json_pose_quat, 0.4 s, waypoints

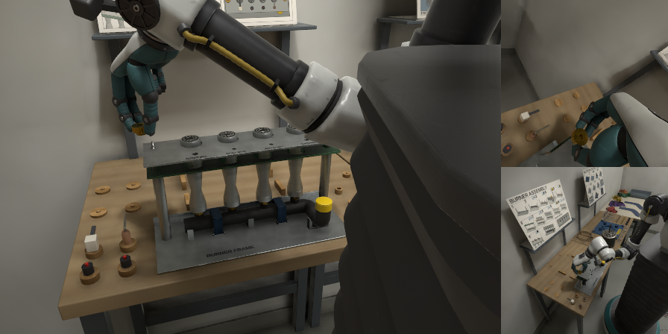R 414 -317 218, 0 0 -100, 80 -59 0, 19, tips 15 31 124, 24 65 125, 6 63 125, -10 43 56, -22 41 51. Base. Camera 187 170 393, 12 -89 -44, -99 -12 -2
{"arm": {"position": [0.414, -0.317, 0.218], "rotation": [0.001, -0.893, -0.451, 0.000], "gripper": 0.019, "thumb": [0.015, 0.031, 0.124], "index": [0.024, 0.065, 0.125], "middle": [0.006, 0.063, 0.125], "ring": [-0.010, 0.043, 0.056], "little": [-0.022, 0.041, 0.051]}, "base": [0.000, 0.000, 0.000]}

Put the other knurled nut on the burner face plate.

{"arm": {"position": [0.404, -0.326, 0.210], "rotation": [-0.001, -0.893, -0.451, 0.003], "gripper": 0.003, "thumb": [0.016, 0.039, 0.122], "index": [0.023, 0.060, 0.123], "middle": [0.006, 0.060, 0.124], "ring": [-0.010, 0.044, 0.056], "little": [-0.021, 0.041, 0.051]}}
